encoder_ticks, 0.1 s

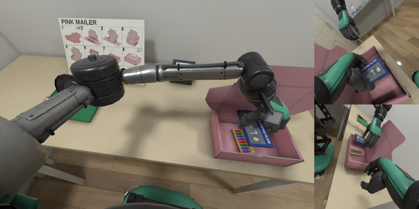R joints 49 101 -58 92 141 -69 -90, 377 -466 922, 2 7 -100, 37 93 8, 27, tips 15 26 124, 21 68 125, 4 68 125, -12 69 121, -27 71 109. L joints 82 1 -83 86 76 -58 -3, 386 -232 906, -1 1 -100, -7 100 1, 61, tips 15 -7 124, 21 -84 125, 4 -83 125, -13 -83 122, -27 -90 109. Torso joints 239. Base. Head 12 45. Camera 134 16 1283, 59 15 -79, 20 -98 -3
2611,3200,1391,3098,3655,1258,1026,27,15,26,124,21,68,125,4,68,125,-12,69,121,-27,71,109,2979,2054,1098,3022,2914,1383,2018,61,15,-7,124,21,-84,125,4,-83,125,-13,-83,122,-27,-90,109,239,0,0,2048,2183,2561

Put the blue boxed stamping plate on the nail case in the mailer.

2611,3200,1391,3101,3655,1259,1028,27,15,26,124,21,68,125,4,67,125,-12,68,121,-27,71,109,2986,2032,1088,2992,2919,1400,2013,47,15,-21,124,21,-76,125,4,-78,124,-13,-82,122,-27,-90,109,240,0,0,2048,2184,2561
